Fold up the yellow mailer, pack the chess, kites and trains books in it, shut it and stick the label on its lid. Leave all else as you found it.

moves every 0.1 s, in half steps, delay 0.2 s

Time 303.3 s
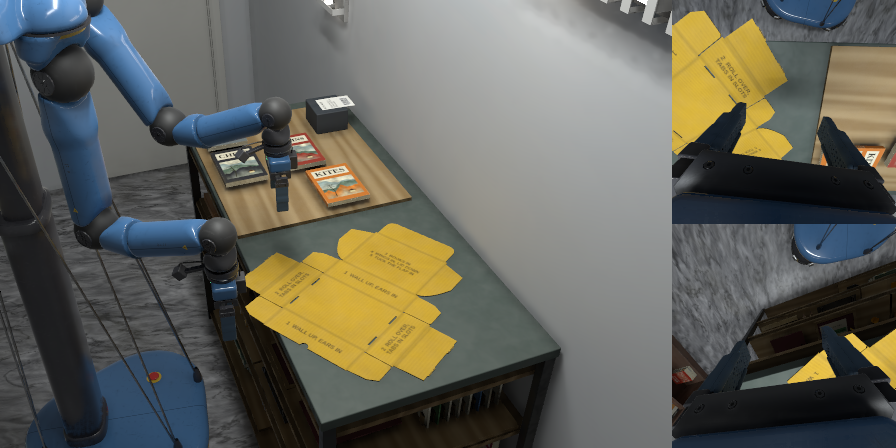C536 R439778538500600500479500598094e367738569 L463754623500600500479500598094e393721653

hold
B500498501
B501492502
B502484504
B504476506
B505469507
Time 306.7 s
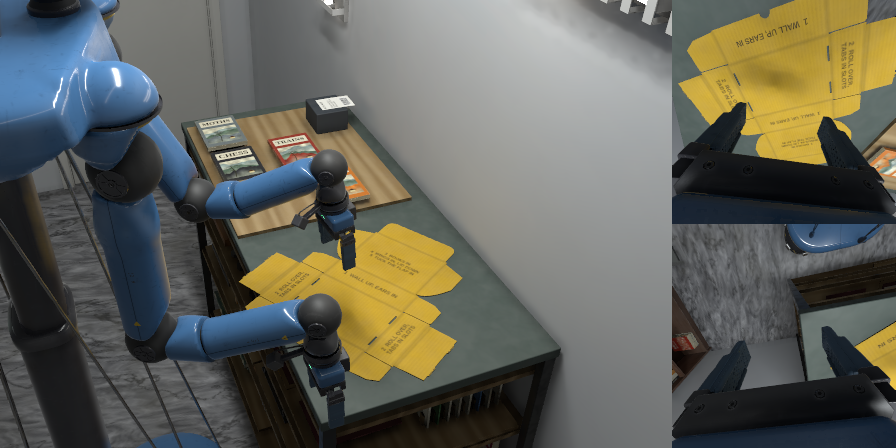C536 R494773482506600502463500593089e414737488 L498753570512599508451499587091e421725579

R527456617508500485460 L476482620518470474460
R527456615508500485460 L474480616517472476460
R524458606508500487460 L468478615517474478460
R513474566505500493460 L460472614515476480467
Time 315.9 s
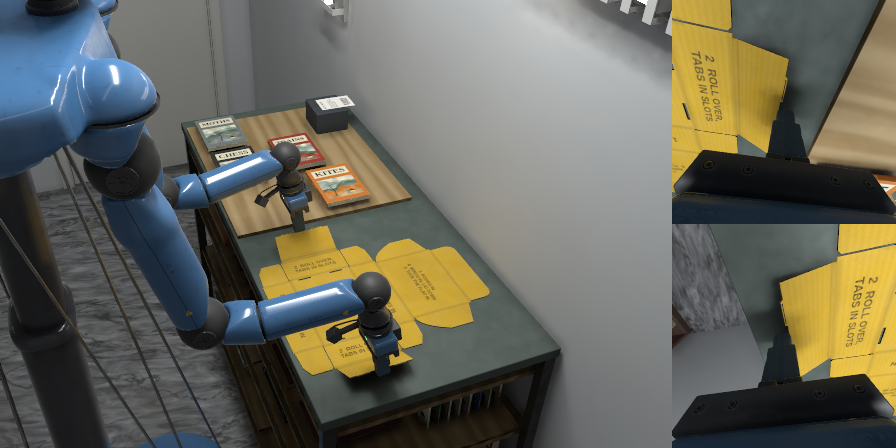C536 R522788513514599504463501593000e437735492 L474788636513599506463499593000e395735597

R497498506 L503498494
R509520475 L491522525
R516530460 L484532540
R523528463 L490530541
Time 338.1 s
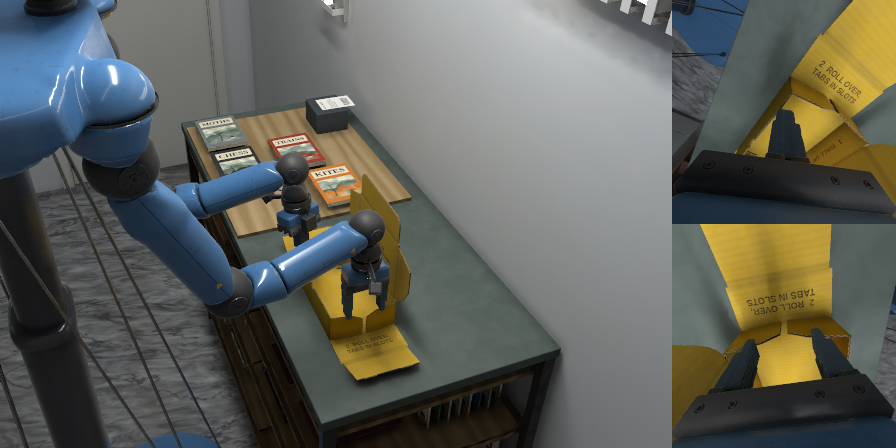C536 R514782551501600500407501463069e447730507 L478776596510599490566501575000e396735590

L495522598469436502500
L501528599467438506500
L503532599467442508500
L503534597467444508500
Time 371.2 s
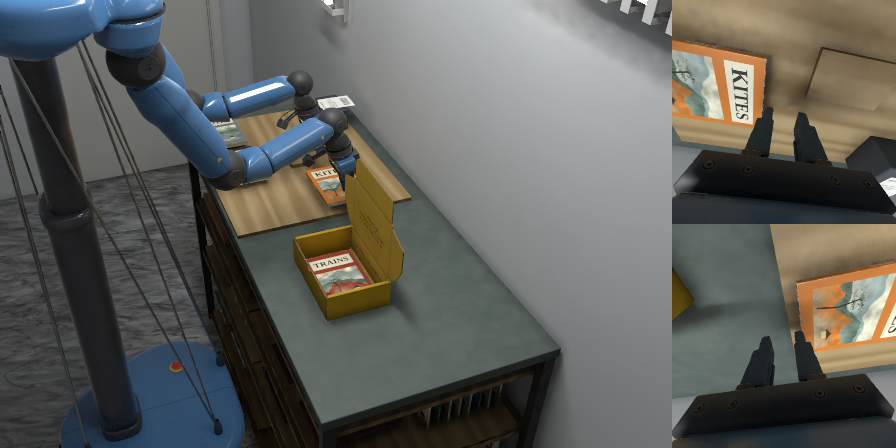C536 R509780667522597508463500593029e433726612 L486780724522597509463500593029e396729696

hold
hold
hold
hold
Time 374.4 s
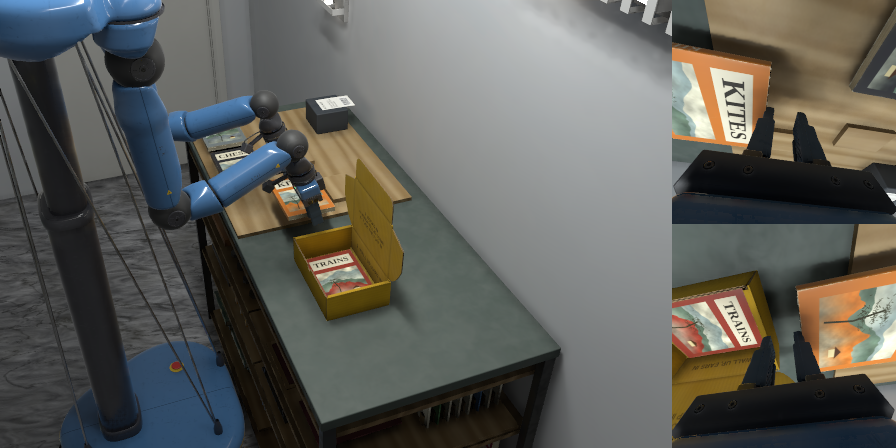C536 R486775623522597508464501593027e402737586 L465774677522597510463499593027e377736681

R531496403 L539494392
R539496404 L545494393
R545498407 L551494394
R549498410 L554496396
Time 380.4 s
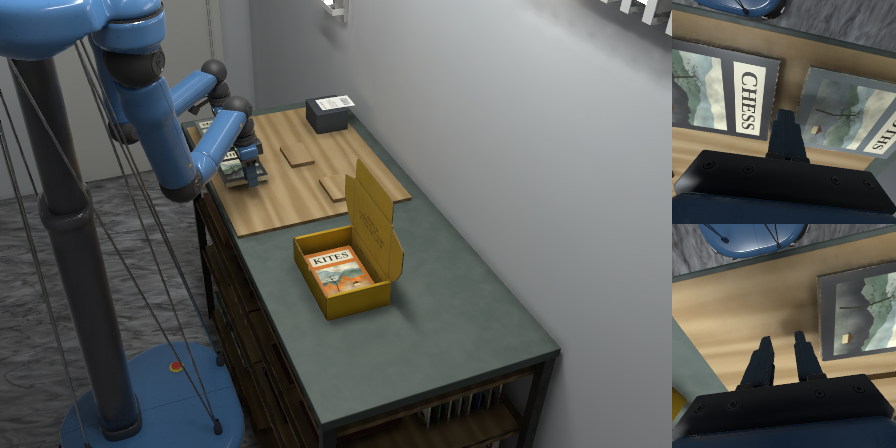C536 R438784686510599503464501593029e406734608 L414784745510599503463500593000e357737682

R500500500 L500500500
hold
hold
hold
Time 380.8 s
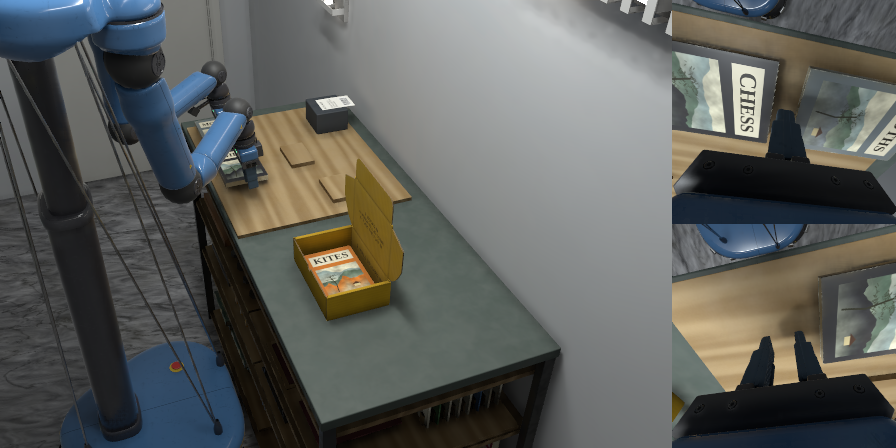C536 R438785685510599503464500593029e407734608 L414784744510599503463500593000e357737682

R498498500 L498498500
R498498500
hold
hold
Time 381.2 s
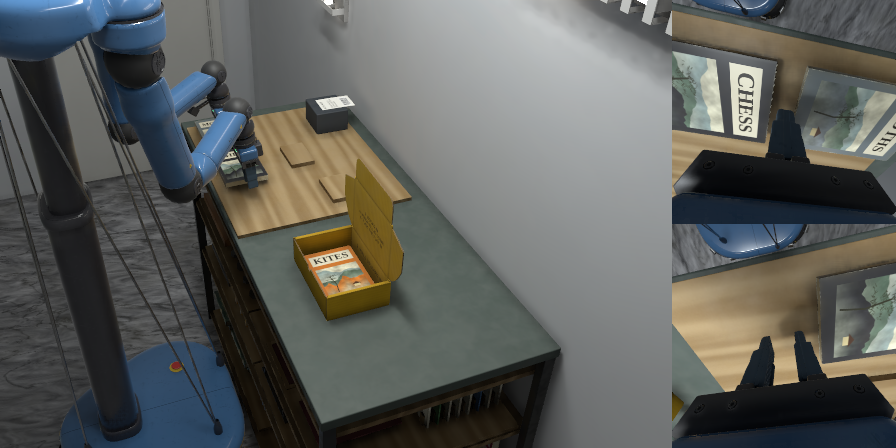C536 R438784686510599503463500593029e406734608 L414784745510599503463500593000e357737682

hold
R499526504 L504526499
R499550504 L506550497500500500524
R500536502 L508536489
R500510502 L508510483500500500529
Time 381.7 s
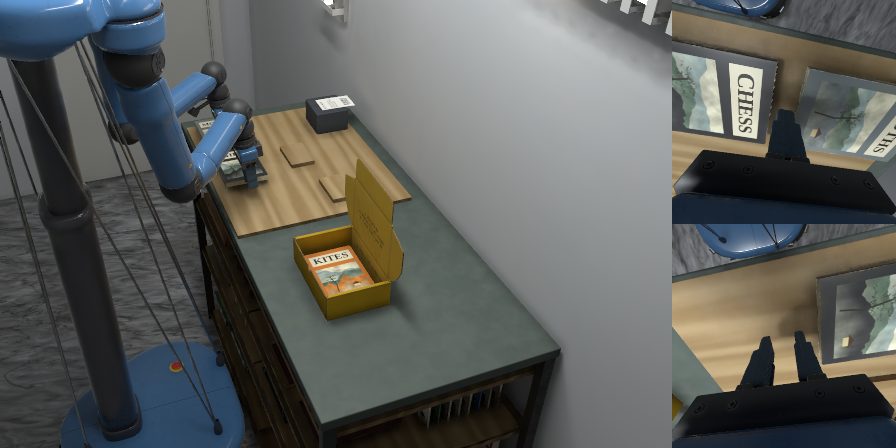C536 R438787686510599503463500593029e406734608 L414787744510599503463501593000e357737682

hold
L501498496
hold
hold
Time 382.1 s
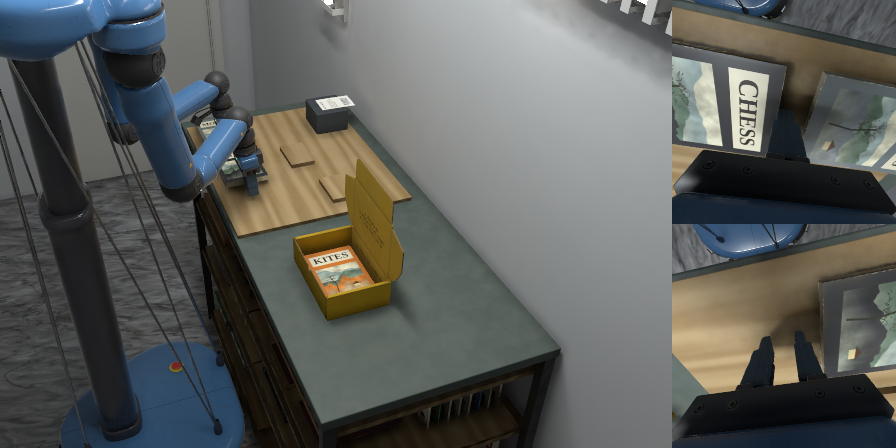C536 R438791686510599503463500593029e407734609 L416791742510599503463500593000e356737681

hold
hold
R500500498
hold
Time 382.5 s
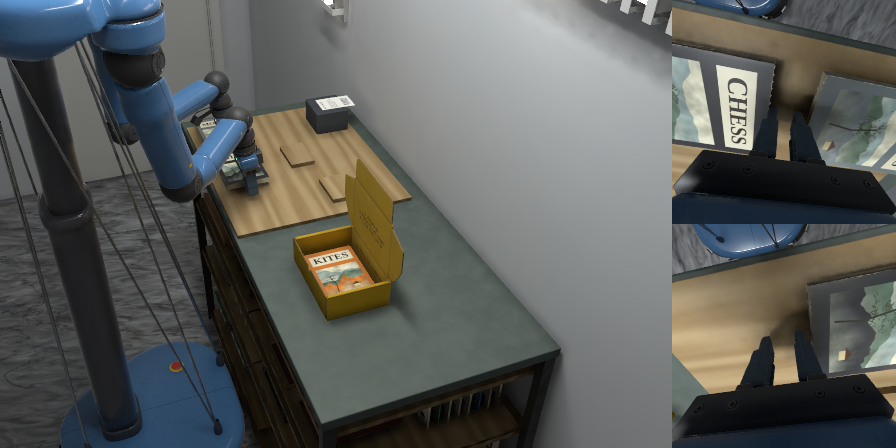C536 R438791686510599503463500593029e406734608 L416791742510599503463501593029e356737681

R497500504 L500500498
R495498509 L501500496
R494498513 L501500494
R496496512 L503496494
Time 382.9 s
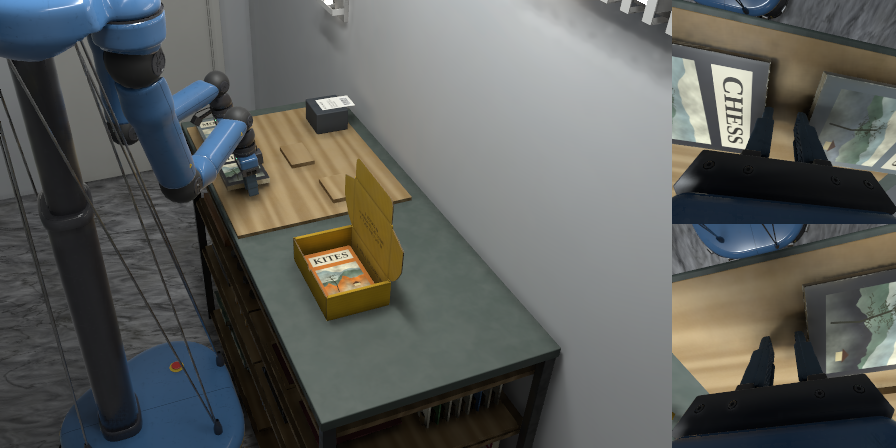C536 R437791687510599503463500593029e407734609 L416791742510599503463500593029e356737681

R499472508 L503472492
R504448499 L508450485
R523450467 L526454455
R541464435 L545468421
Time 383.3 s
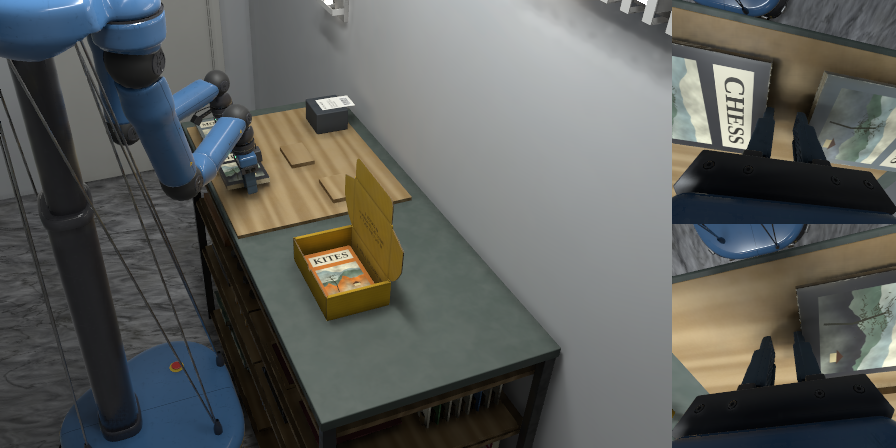C536 R437789688510599502464501593027e407733610 L416789742509599504463500593027e356737681

R552478416 L556478403498502500500
R557484411 L560484399
R558486411 L562488399
R558488413 L562490401
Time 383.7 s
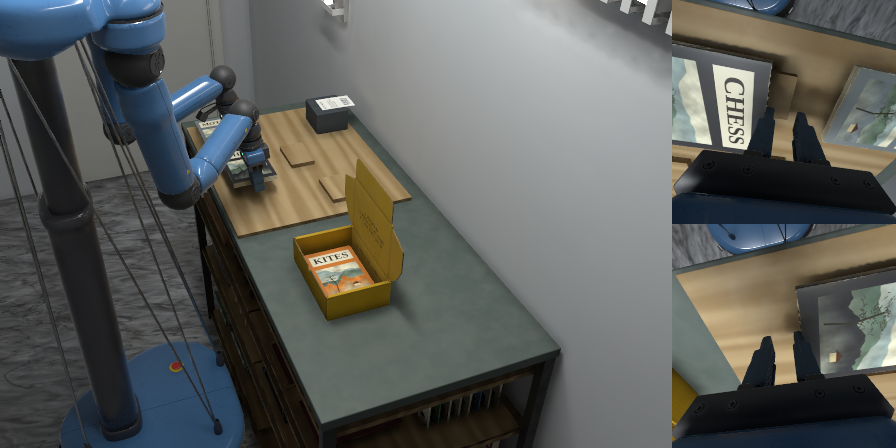C536 R445782675510599503464501593027e406736601 L424781728509599505463499593027e354737681

R556488415 L562490403
R556488413 L562490401
R557488411 L562488399
R557488411 L560486397
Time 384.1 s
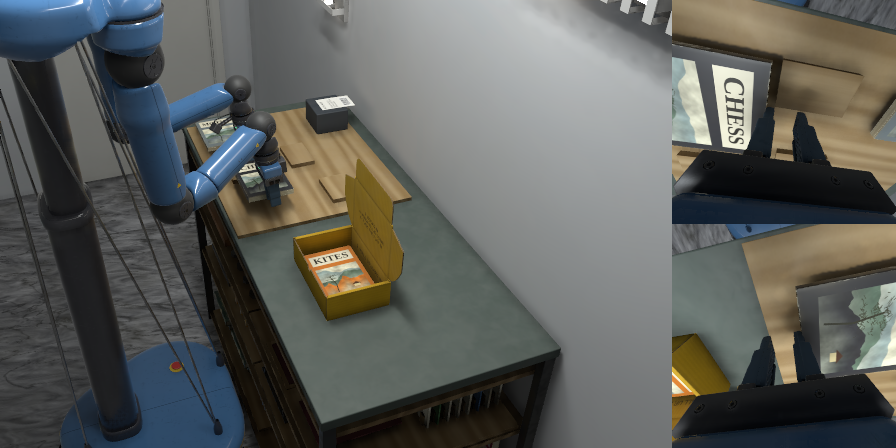C536 R458779654510599503463501593027e404737591 L437779708509599505463499593027e356737684

R557488411 L562488399
R557488411 L562488399
R557488411 L562488399
R554488413 L562486401
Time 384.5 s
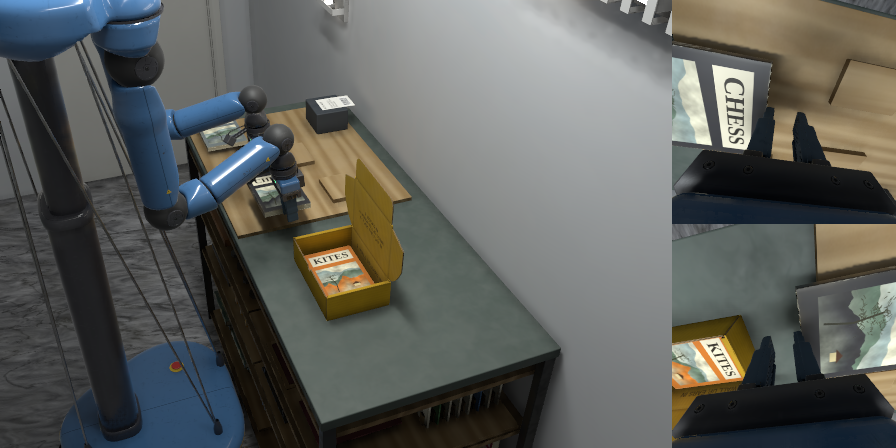C536 R470777633510599503463501593027e401737586 L449777687509599505463499593027e366737685

R554490413 L562486401
R557490411 L562486399
R557490409 L562488397
R557492411 L562490397
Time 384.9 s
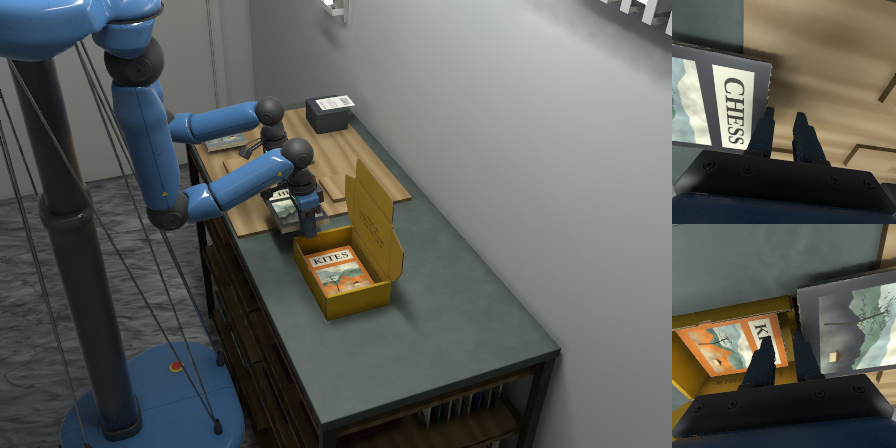C536 R482775613510599503464501593027e404737586 L462775667509600505463499593027e380735680

R557496411 L562492399
R557498411 L564494400
R557498411 L564494400
R554498416 L559494405
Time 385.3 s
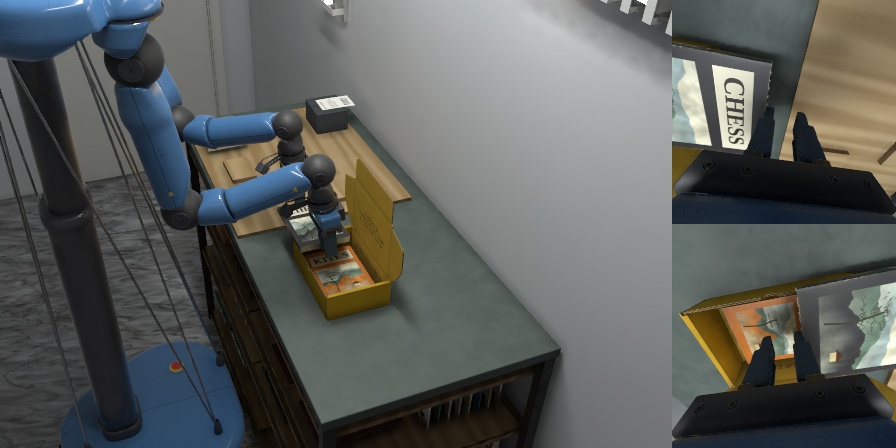C536 R495774592510599503464501593027e412736585 L474774646508600505463499593027e395729671

R531498450 L537494438
R508498485 L514494474
hold
hold
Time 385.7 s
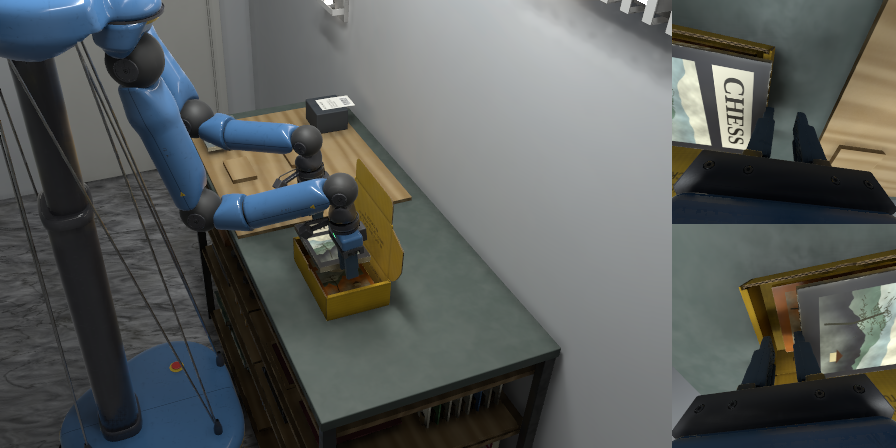C536 R506774575510599503464500593027e423734582 L485774629508600505463499593027e408720661

hold
hold
R499500504
hold
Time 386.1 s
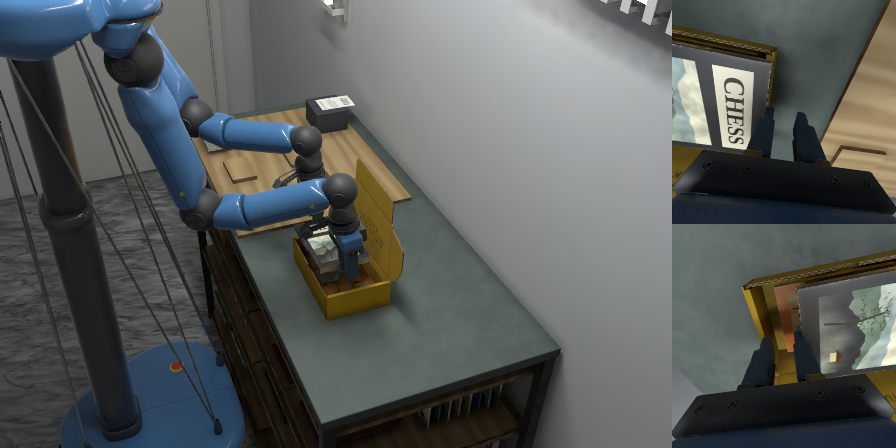C536 R506774575510599503464501593027e423734581 L485774629509600504463499593027e408720661

hold
hold
R495498507502500500500
hold
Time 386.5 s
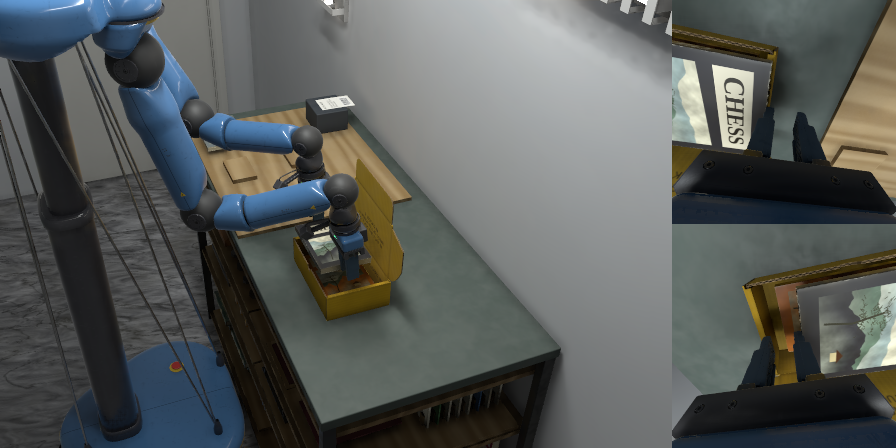C536 R506774575510599503464501593027e423734581 L485774629509600504464499593027e408720661

R502500502 L505496491
R516504486 L520500474
R528512474 L529508462
R523530479 L527526465
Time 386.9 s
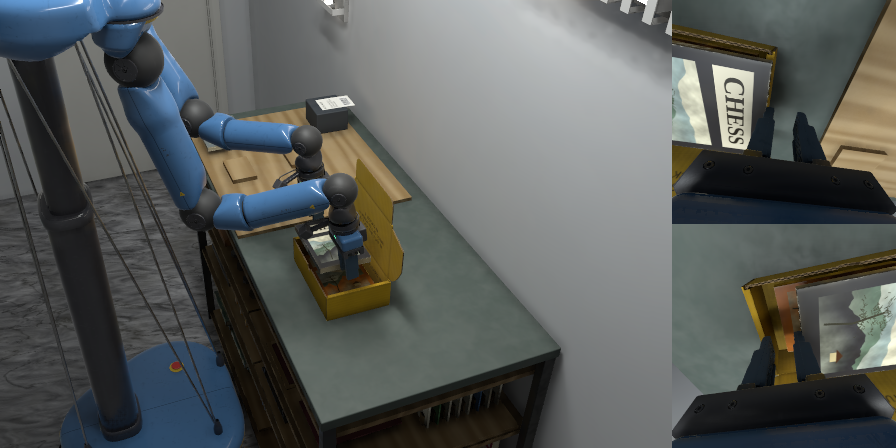C536 R506774575510599502464501593027e423734581 L485774629509600504463499593027e408719661

R512548489 L517542476
R502554498 L508550487
R497552504 L501548492
R495542505 L501538494
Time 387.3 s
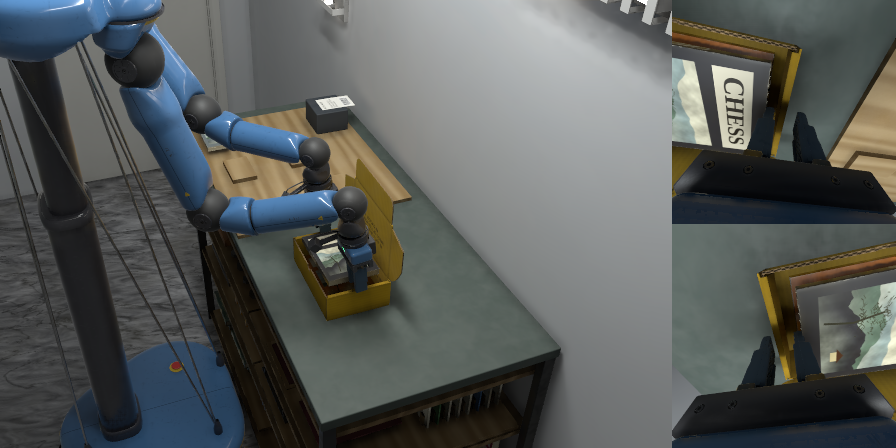C536 R511781569510599503464501593027e427733580 L490781623509600505463499593027e414714657

R495530505 L503526494
R497516504 L503512492
hold
hold
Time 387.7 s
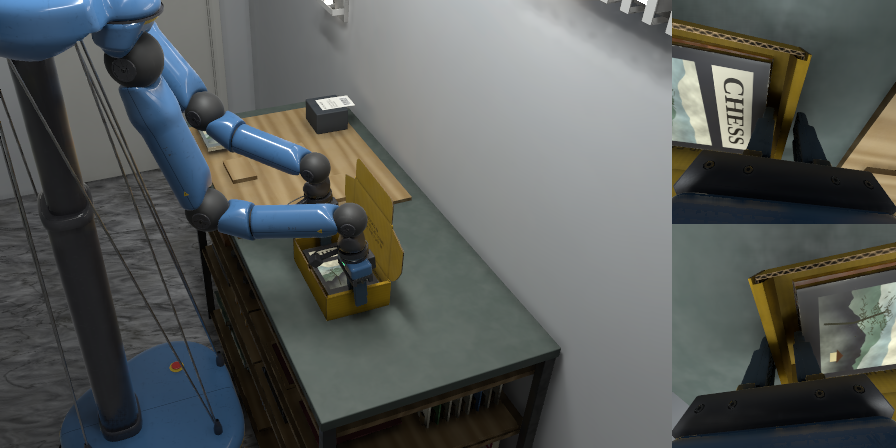C536 R511790569510599503464501593028e426733580 L490790623509600504463499593027e416712656

L503498494
R500502498 L500498500
R503496490 L497492508
R503470490 L497468508
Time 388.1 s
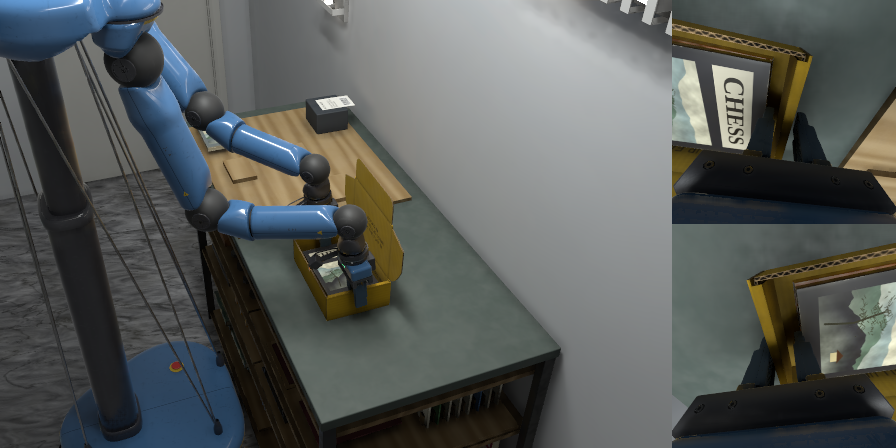C536 R511790569510599503464501593029e426733580 L490790623509600504463500593029e415712656

R501440496 L499442504
R498426500 L500428500
R496430499 L496430499
R486452496 L485452494
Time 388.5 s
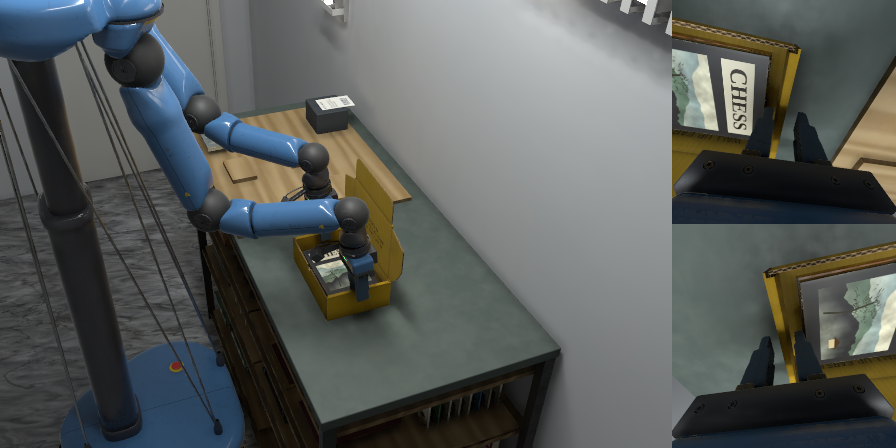C536 R512782568510599503464500593029e427733579 L490781624510599503464501593029e413715658

R477474491 L477476491
R483490492 L483492494
L494496497
hold
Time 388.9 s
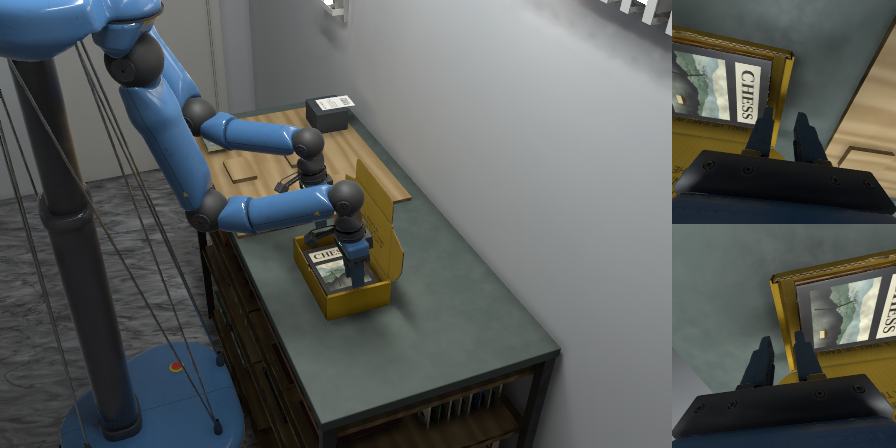C536 R508772567510599504464500593029e426733579 L486772623510599503464501593029e410718658

hold
R500500502
hold
B500499500
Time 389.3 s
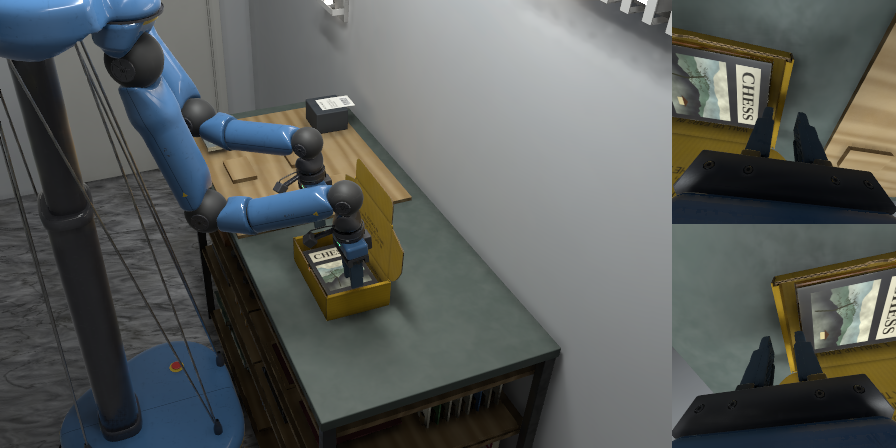C536 R508773567510599504464500593029e426733579 L486772623510599503464501593029e410717658

B499494500
B498488500
B496482500
B495476500
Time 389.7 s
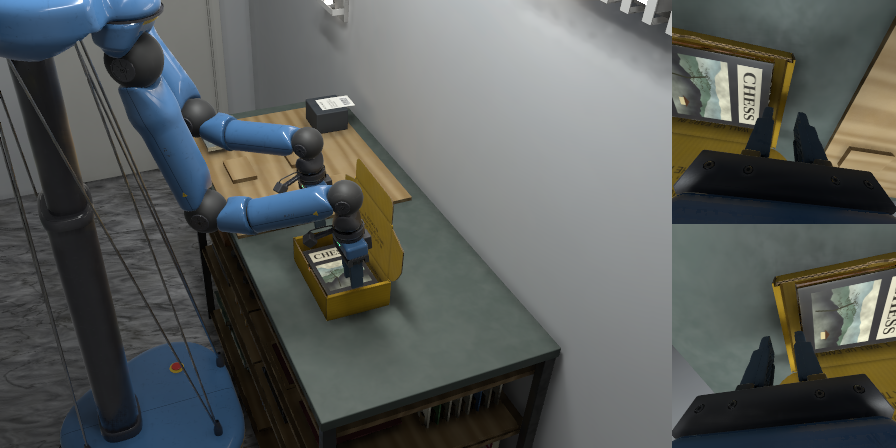C536 R508772566510599503464501593029e426733578 L486772622510599503464501593029e410717657

B495471500
B494466500
B493462500
B492459500
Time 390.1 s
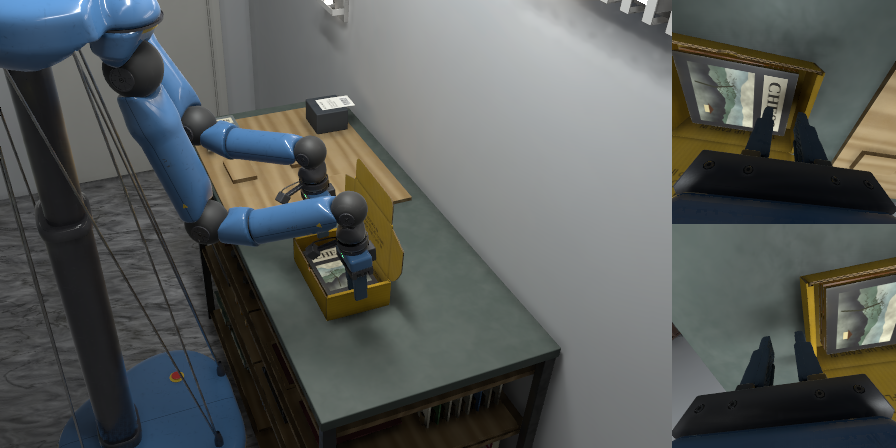C536 R510773554510599503464500593029e428733568 L489772610510599503464501593029e412717647

B492457500
B491455499
B491453499
B491453500
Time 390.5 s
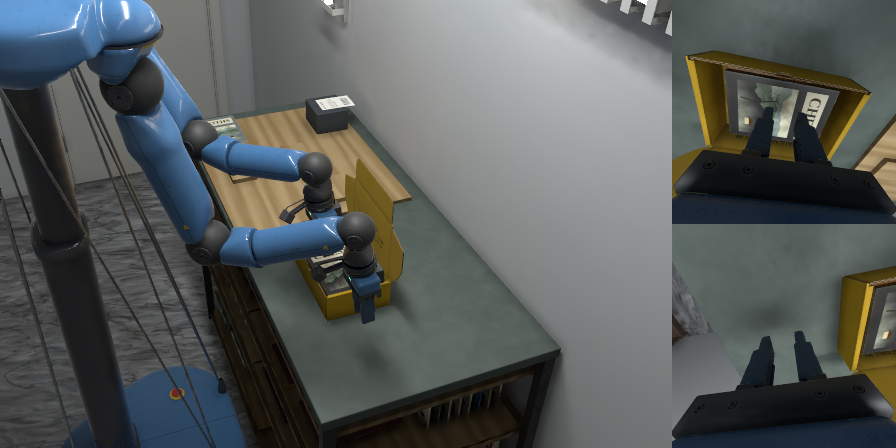C536 R514773533510599503464500593029e432733545 L493772589510599503464501593029e416717624

B491453500
B491454500
B492457500
B493460500
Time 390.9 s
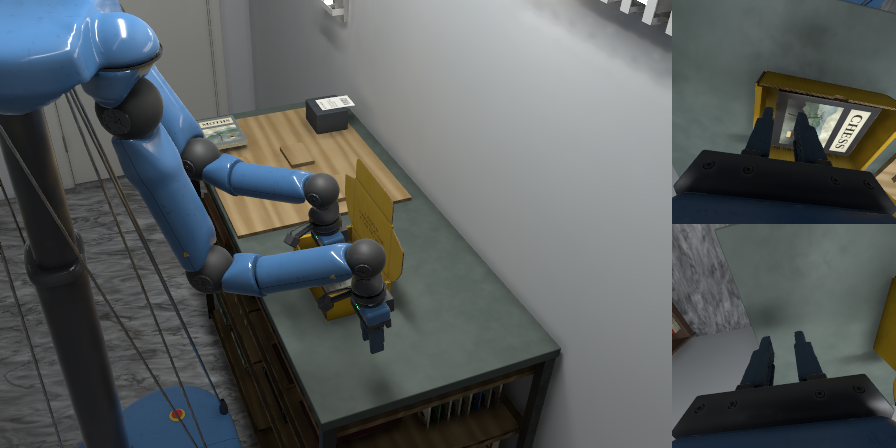C536 R518773514510599504464500593029e435733529 L496772570510599503464501593029e419717608

B493464500
B494468500
B495472500
B496477500
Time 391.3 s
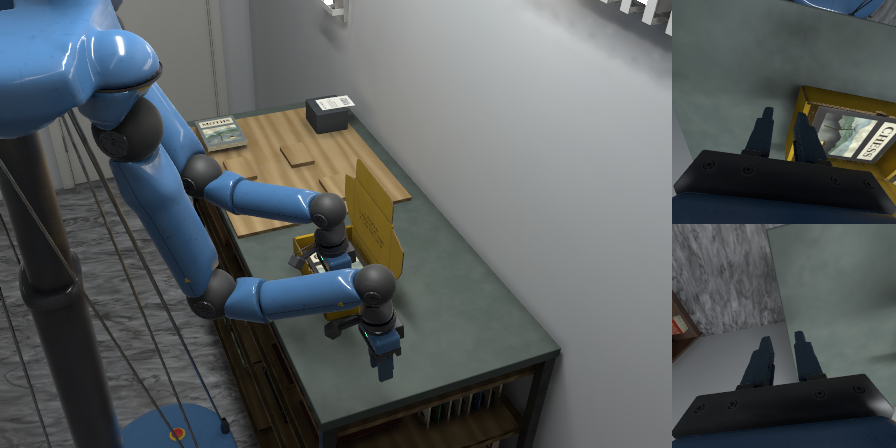C536 R521773496510599504464500593029e438733511 L499772553510599503464500593029e422717590

B497483500
B498489500
hold
hold
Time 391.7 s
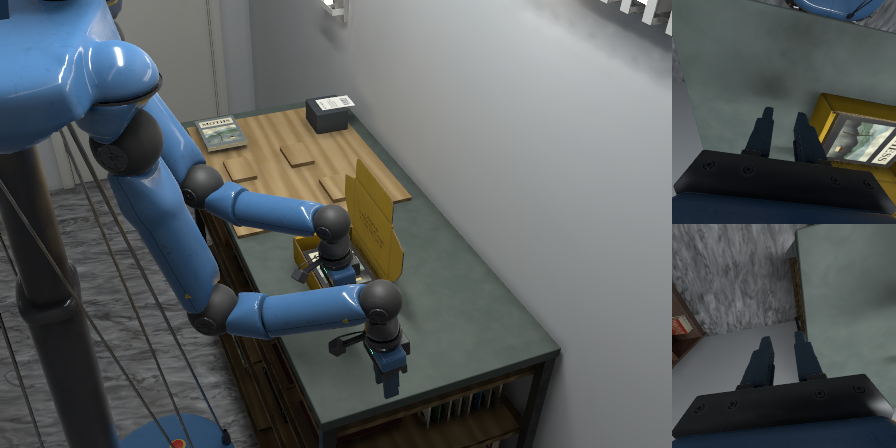C536 R523773486510599504464500593029e441733499 L501772543510599503464500593029e425717578

hold
hold
hold
hold
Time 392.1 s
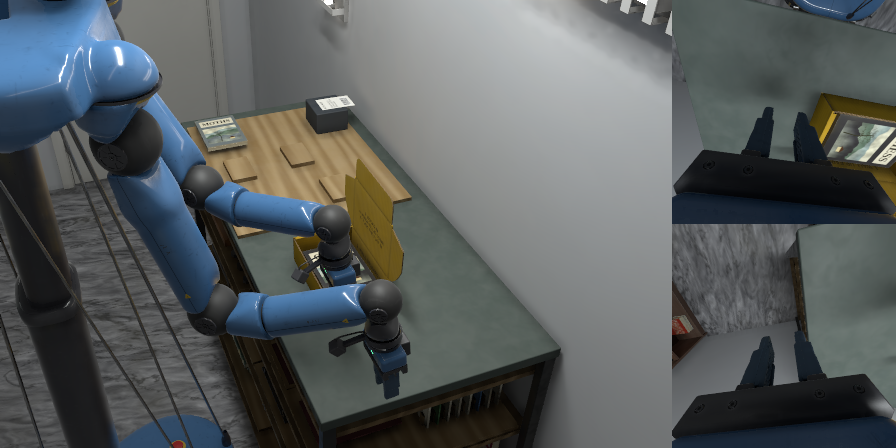C536 R523772487510599503464500593029e441733499 L501772544510599503464501593029e425717578

R492494545502494498517 L492492547500506498517
R483484597505488495500 L480486602501512494500
R478480620503486494500 L475484626501514492500
R475480624503486494500 L473482627501514494500
